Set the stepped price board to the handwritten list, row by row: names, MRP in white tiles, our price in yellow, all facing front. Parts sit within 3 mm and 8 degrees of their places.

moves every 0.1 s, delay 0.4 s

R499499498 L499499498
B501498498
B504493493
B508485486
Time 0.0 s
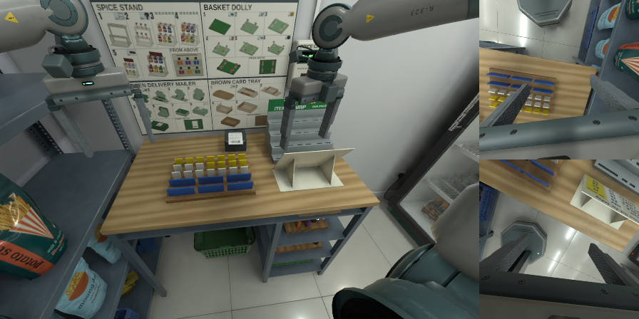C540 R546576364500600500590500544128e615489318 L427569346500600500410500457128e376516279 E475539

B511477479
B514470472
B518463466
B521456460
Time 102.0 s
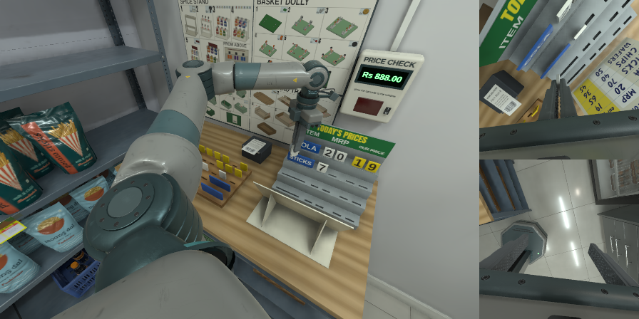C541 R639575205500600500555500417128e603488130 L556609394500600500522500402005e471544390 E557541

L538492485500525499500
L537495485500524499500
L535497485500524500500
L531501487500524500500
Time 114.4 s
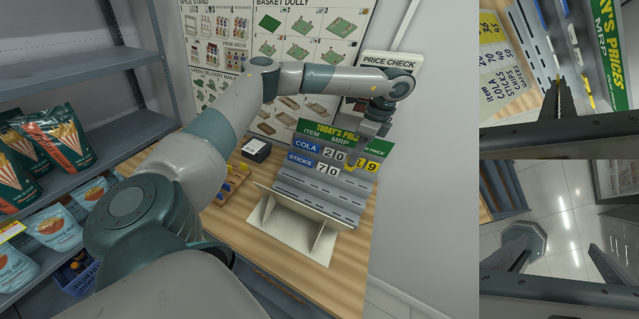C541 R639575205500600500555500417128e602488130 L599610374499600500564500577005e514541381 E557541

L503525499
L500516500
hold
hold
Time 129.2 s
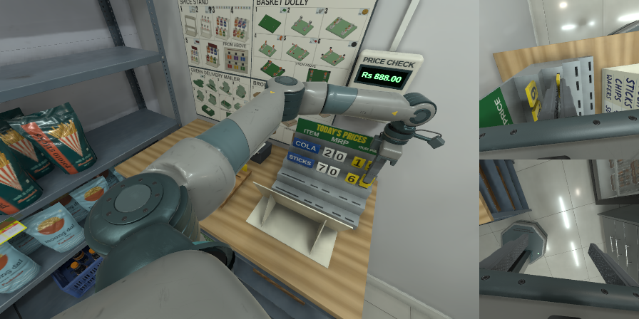C541 R639576205500600500555500417128e602488130 L612624367500600500447500415005e527552375 E557541

L498502500
hold
L499498500
L499491500
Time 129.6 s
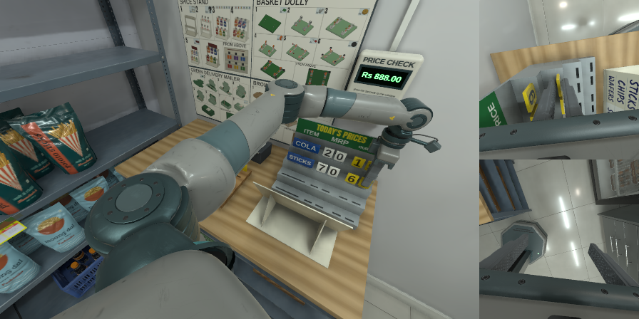C541 R639576205500600500555500417128e602488130 L613627367500600500447500415018e528553375 E557541

L497482500
L485471502
L470465504
L451472508
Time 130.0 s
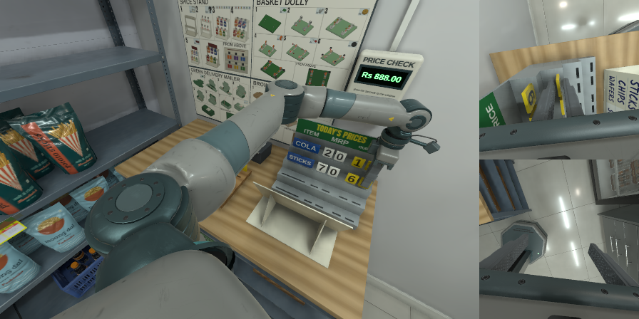C541 R639576205500600500555500417128e602488130 L612627367500600500447500415018e528553375 E557541

L438483510499500500503e445490526
L429497511499500500500e436497527
L426504511e435501524
L426508511e432506521
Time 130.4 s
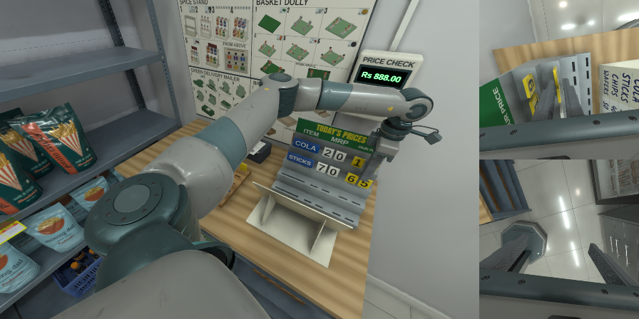C541 R639576205499600500555500417128e602488130 L605617368500600501447501415018e520548379 E557541

L426509511e432507517
L425509511e431505513
L425509511499500501503e431505509
L425510511
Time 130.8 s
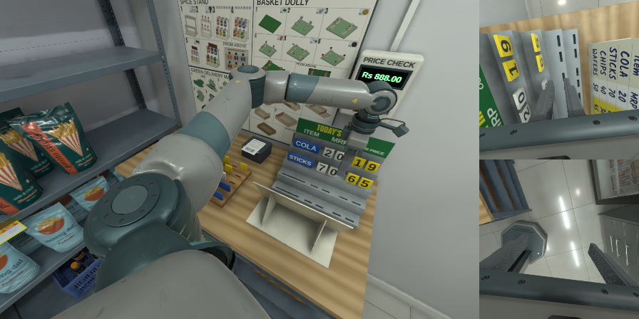C541 R639576205499600500555500417128e603488130 L583617372501600500447501415021e498548387 E557541

L425510511
L426511510
L426511510
L427512510
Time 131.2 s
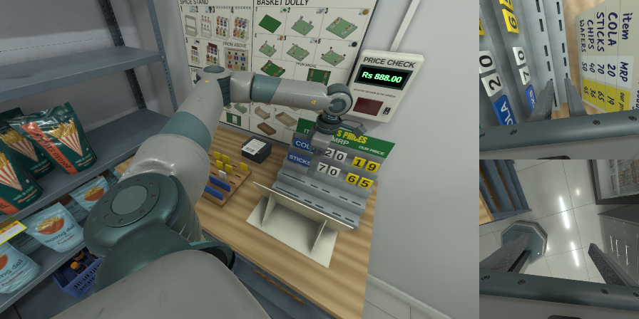C541 R639576205499600500555500417128e603488130 L559620375501600500447501415024e475549390 E557541

L427513510
L428515510
L428517510500500501503
L428519510
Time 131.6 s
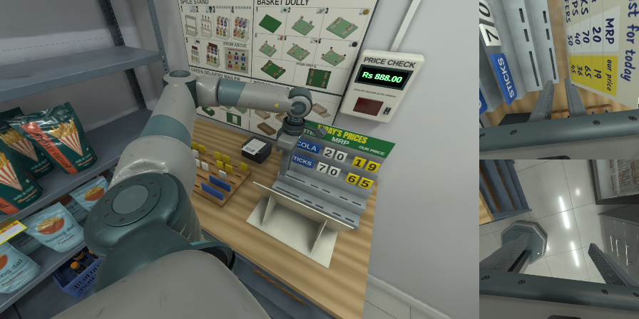C541 R639575205500600500555500417128e603488130 L536624379501600500447500415024e450553388 E557541

L429520510
L429521510
L431522509
Re501499502 L434523509e447503464
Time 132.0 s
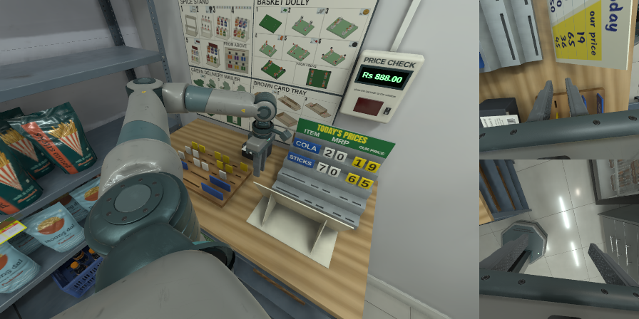C541 R639575205500600500555500417128e603488130 L512630382500600500447500415027e427555381 E557541

L441522508
L457520506
L472517503
L486511501
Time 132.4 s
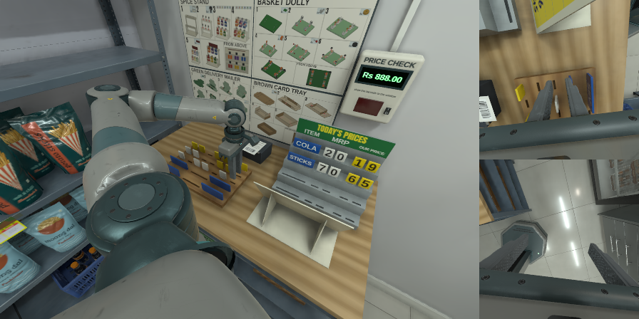C541 R640575205500600500555500417128e604488130 L490637385500600500447500415027e408556369 E557541

hold
hold
L498499499
hold
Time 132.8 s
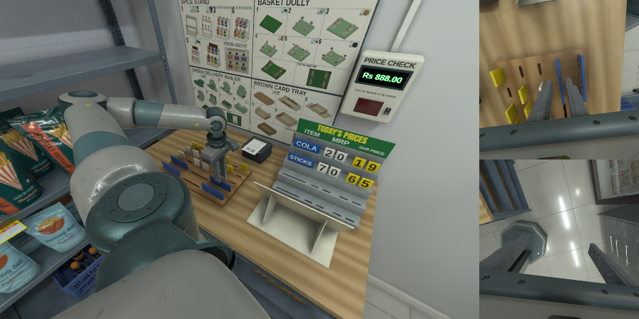C541 R640576205500600500555500417128e604488130 L479643387500600499447500415027e400557362 E557541

hold
hold
L500499499
L501499498
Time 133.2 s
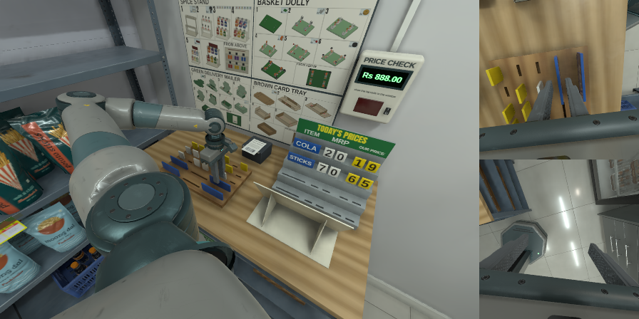C541 R640576205500600500555500417128e604488130 L478644387500600500447500415027e399557362 E557541

hold
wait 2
L500506499
L500514499
L500519499
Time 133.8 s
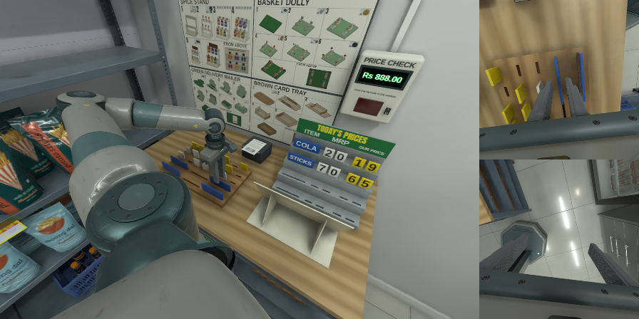C541 R640576205500600500555500417128e604488130 L478644387500600500447500415027e400557362 E557541

L500520499
L500513499
hold
hold
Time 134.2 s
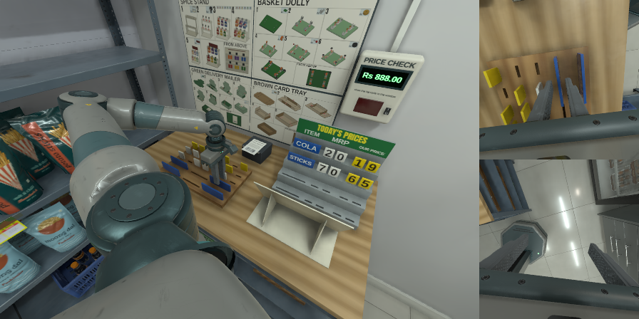C541 R640576205500600500555500417128e604488130 L479647387500600500447499415027e401556363 E557541

L499500499501500499473
hold
hold
L500499499500500500500
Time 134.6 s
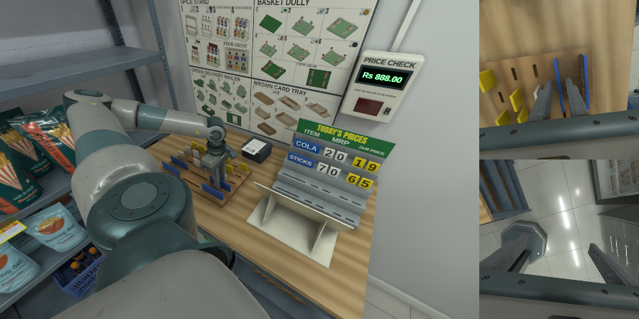C541 R640576205500600500555500417128e604488130 L479651387500600500447499415027e401556364 E557541

L500498499
L500491499
L500481499
L502468499
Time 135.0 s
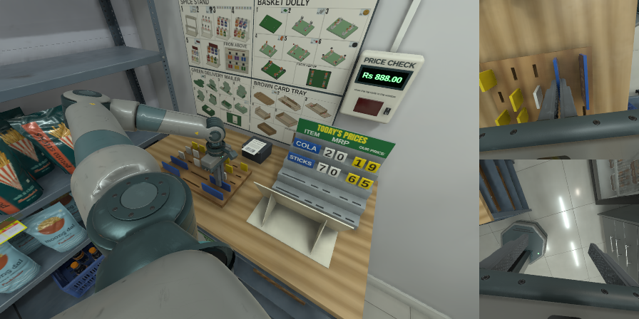C541 R640576205500600500555500417128e604488130 L479651387500600500447500415005e401556364 E557541

L505460499e497502497
L508463499500496500500
L510471499500490500500
L512480499500484500500
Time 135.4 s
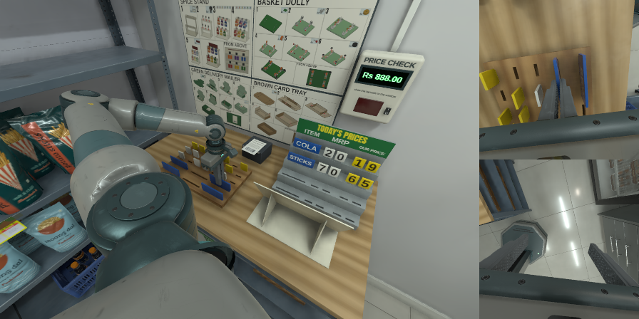C541 R640576205500600500555500417128e604488130 L479646387500600500447500415005e400556363 E557541

L512486499500480500500
L513489499500477500500
L514490499500476500500
L515490499500476500500
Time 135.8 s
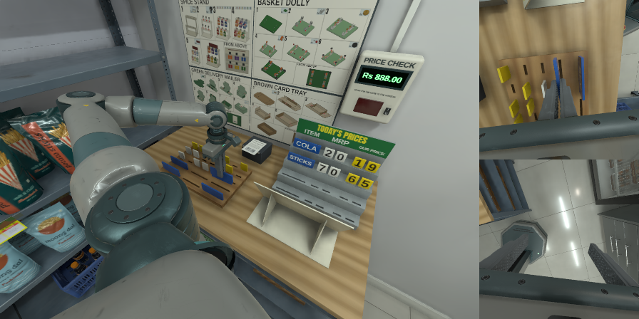C541 R640576205500600500555500417128e604488130 L482636387500600500454500411005e401557363 E557541

L517490499500476500500
L519491500500476500500
L520492499500475500500
L521493499500475500500
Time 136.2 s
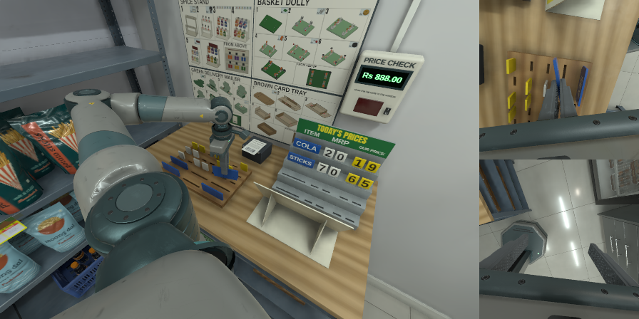C541 R640576205500600500555500417128e604488130 L486633387500600500479500402005e404556366 E557541

L522493499500475500500
L524493499500476500500
L524494499500476500500
L524495500500476500500
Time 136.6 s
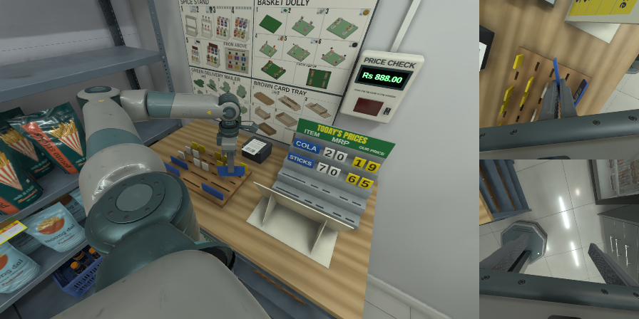C541 R640576205500600500555500417128e604488130 L493631387500600500507500400005e410556370 E557541

L522495499500476499500
L521495499500476499500
L521495499501475500500
L521496499500475500500
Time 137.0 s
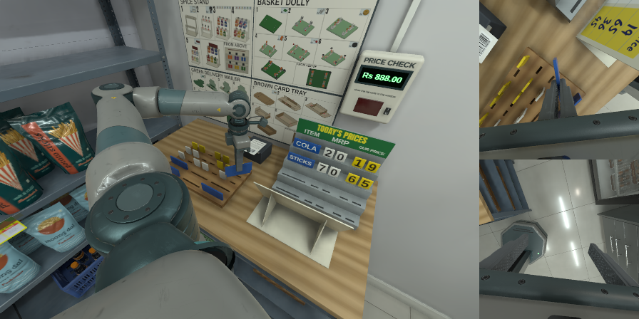C541 R640576205500600500555500417128e604488130 L501629387500600500534500406005e417556375 E557541

L521496499500475500500
L521496499500476500500
L521495499500476500500
L521495499501476500500
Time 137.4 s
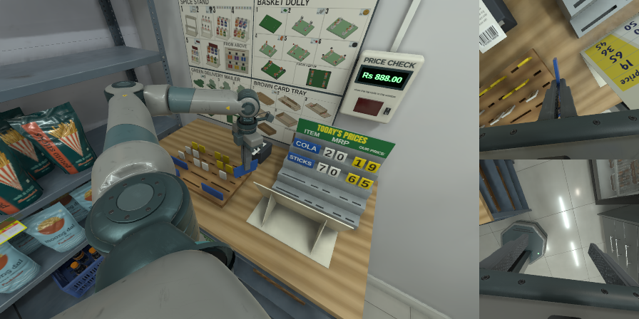C541 R640576205500600500555500417128e604488130 L508628387500600500559500419005e423555379 E557541

Re501500502 L520495500501475500500e522496509
L520496499500475500500e522495508
L521495500500475499500
L521495499500475499500
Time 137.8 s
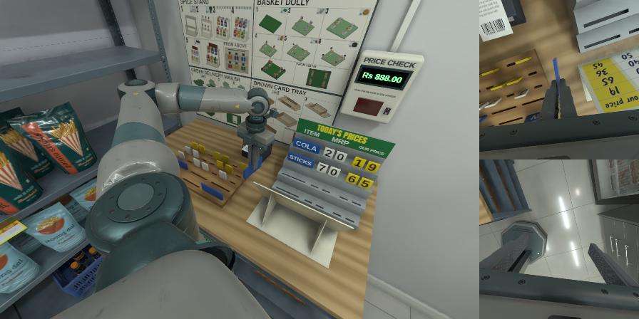C541 R640576205500600500555500417128e603488130 L515627388500600500579500438005e430555382 E557541

L521496499500476500500
L521496499500476500500
L521496499500476500500
L520495499500475500500
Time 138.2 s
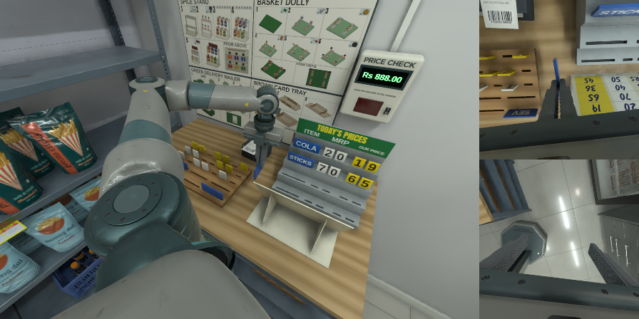C541 R639576205500600500555500417128e603488130 L521626388500600500593500463005e436554384 E557541

L520495499501475500500
L521495499501475500500
L524496499500476500500
L525496499500476500500
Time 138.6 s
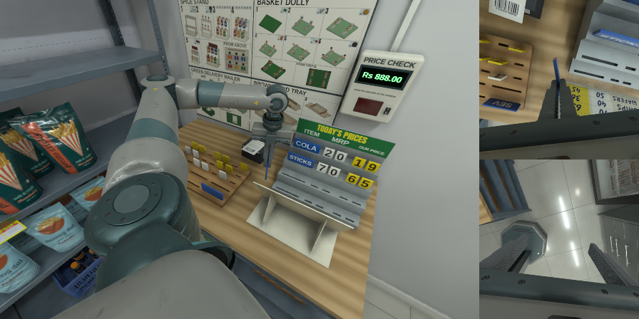C541 R639576205500600500555500417128e603488130 L528624388500600500599500489005e443554387 E557541

L527496500500476500500e529495505
L526496500500476499500
L525496500501476499500
L522498499501476499500
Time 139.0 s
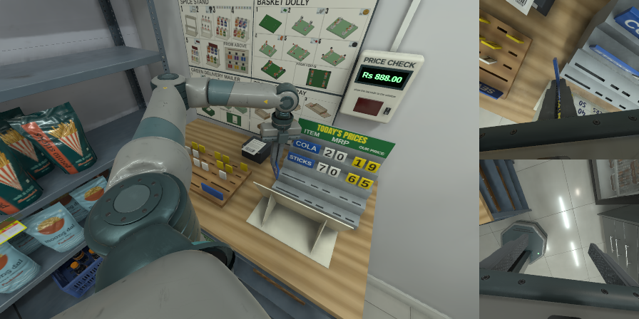C541 R639576205500600500555500417128e603488130 L536623388500600500598500517005e451553388 E557541

L520499499500476500500
L519500499500476500500
L517500500500475500500
L516501500500475500500
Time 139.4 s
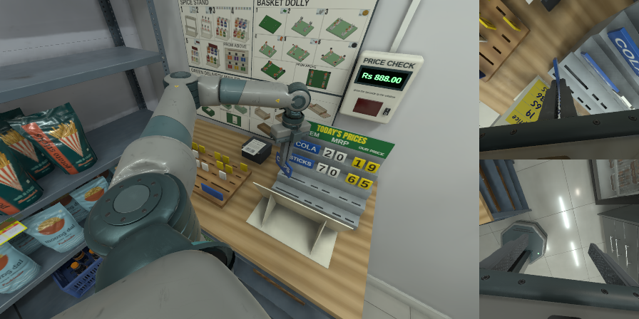C541 R639576205500600500555500417128e603488130 L544623388500600500590500543005e459553390 E557541

L514502500500476500500
Re501500502 L512503499500476499500e515499500
L510505499500478499500
L509512499500484499500
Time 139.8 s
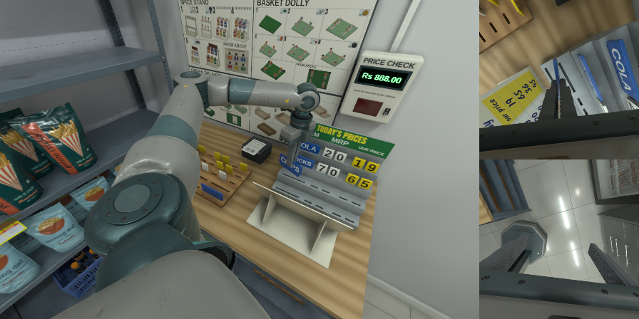C541 R639576205500600500555500417128e603488130 L550624388500600500575500567005e465553390 E557541

L507519499
L505522499
L502521499
L500514499
